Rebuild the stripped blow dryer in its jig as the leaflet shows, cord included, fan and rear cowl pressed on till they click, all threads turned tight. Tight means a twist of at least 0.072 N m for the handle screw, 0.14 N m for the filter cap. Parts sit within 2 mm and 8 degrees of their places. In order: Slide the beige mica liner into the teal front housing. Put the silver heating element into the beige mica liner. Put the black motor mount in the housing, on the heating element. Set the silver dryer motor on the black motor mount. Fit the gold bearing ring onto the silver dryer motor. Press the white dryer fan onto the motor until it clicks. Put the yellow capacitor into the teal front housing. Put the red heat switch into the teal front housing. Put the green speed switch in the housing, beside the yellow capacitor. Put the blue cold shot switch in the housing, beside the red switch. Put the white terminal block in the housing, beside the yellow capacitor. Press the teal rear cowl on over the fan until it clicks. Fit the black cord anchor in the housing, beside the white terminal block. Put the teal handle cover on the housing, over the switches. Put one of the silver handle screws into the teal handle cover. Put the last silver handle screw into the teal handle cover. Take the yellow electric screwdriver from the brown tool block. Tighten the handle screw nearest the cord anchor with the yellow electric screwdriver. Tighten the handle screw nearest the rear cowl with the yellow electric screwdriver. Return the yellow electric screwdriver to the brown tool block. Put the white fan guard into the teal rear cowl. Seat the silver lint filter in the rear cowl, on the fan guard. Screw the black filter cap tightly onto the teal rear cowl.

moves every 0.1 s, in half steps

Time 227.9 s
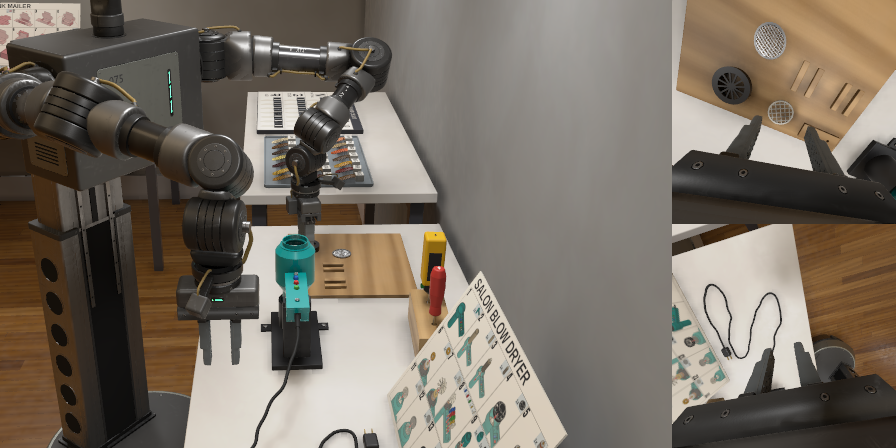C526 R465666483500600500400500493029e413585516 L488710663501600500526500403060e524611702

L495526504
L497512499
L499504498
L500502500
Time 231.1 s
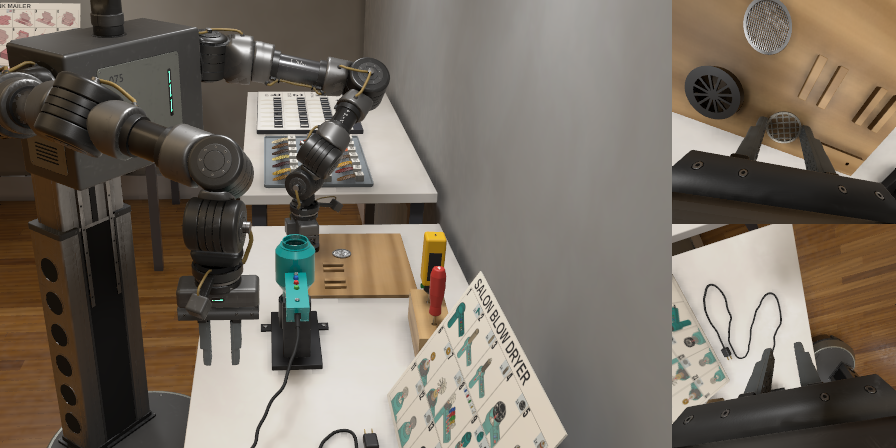C526 R465667483500600500400500493029e413585516 L488724663500600500525500403046e523621702

L501466497
L500430494500502500500
L499400485500504500500e510422486
L497390475500508500500e507408474
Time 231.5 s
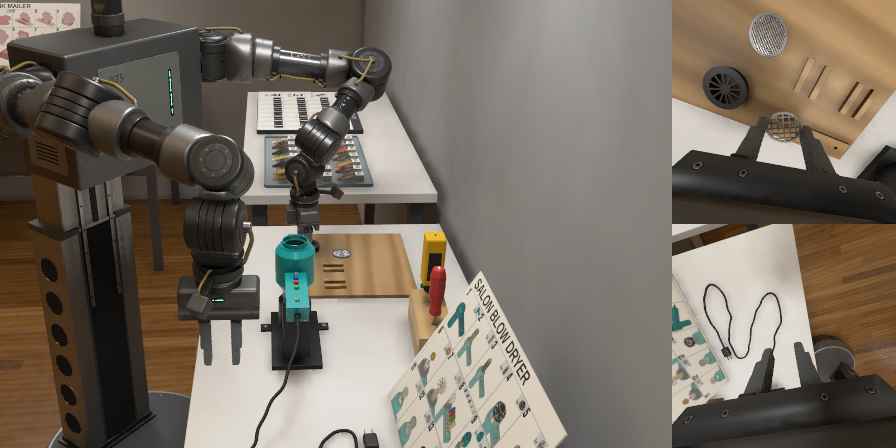C526 R465667483500600500400500493029e413585516 L488713662500600500524500403046e524613701

L498386460500510500500e502402459
L497390446500514500500e496404448
L496402431503518501500e492410437
L498412418501522502500e483416430
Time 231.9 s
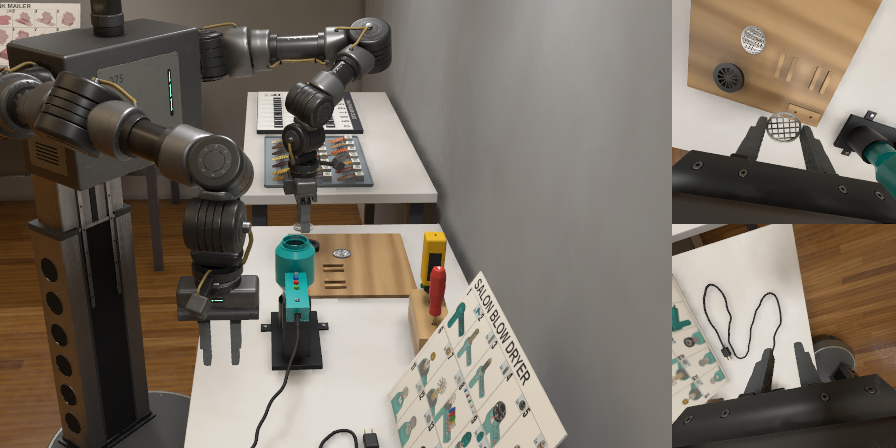C526 R465667483500600500400500493029e413585516 L488691652500600500515500401046e523594692

L497426405500526500500e481430424
L494436398500528500500
L494446391500528500500
L495454387500528500500
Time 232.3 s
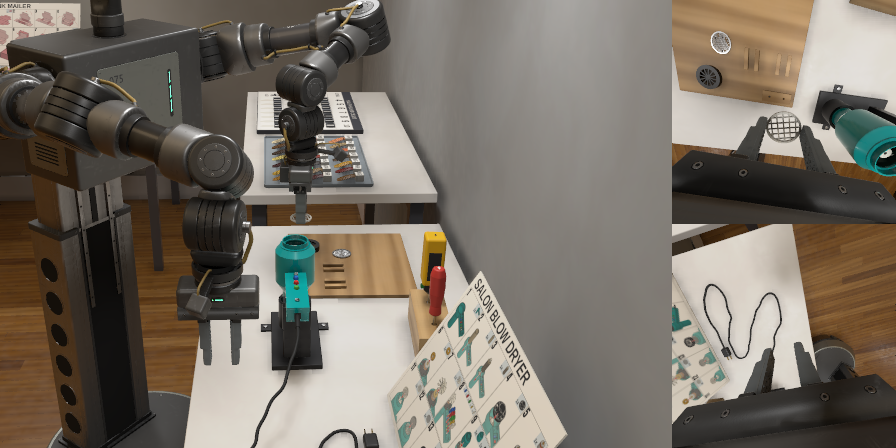C526 R465667483500600500400500493029e413585516 L487678633500600500497500400046e519582677

L496456384500530500500
L496458384500530500500
L496458384498530501500e458468420
L496464391498528501500
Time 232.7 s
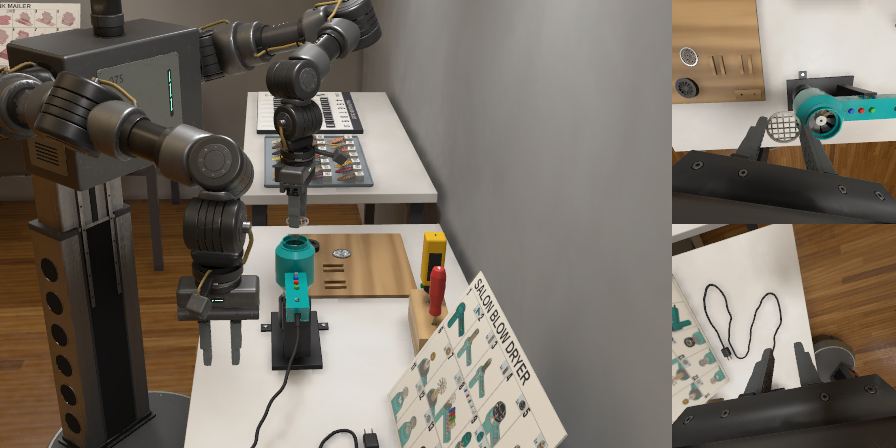C526 R465667483500600500400500493029e413585516 L486670610500600500477500403046e512576660

L498484418499522498500
L498510448499514498500
L501520478
L502514493498502501500
